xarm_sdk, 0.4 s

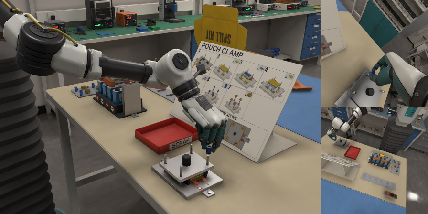R 300 -771 96, 0 0 -100, 11 -99 0, 2, tips 15 34 124, 16 58 126, 7 45 63, -10 43 56, -22 41 51. Base. Camera -288 -1196 514, 64 66 -40, 71 -70 -1
arm.set_servo_cartesian([299.8, -770.7, 96.1, 179.8, 0.0, 6.3])
arm.set_gripper_position(16)
arm.move_thumb(15.2, 34.4, 124.3)
arm.move_index(15.8, 57.5, 126.0)
arm.move_middle(6.6, 44.8, 62.6)
arm.move_ring(-9.8, 42.9, 55.8)
arm.move_little(-21.6, 41.3, 51.0)
base.move(0.0, 0.0, 0.0)

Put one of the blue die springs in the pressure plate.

arm.set_servo_cartesian([299.6, -770.0, 86.9, 179.8, 0.0, 6.2])
arm.set_gripper_position(0)
arm.move_thumb(16.1, 43.7, 121.5)
arm.move_index(17.7, 46.6, 122.1)
arm.move_middle(6.5, 44.7, 62.4)
arm.move_ring(-9.9, 43.2, 55.6)
arm.move_little(-20.9, 40.5, 51.7)
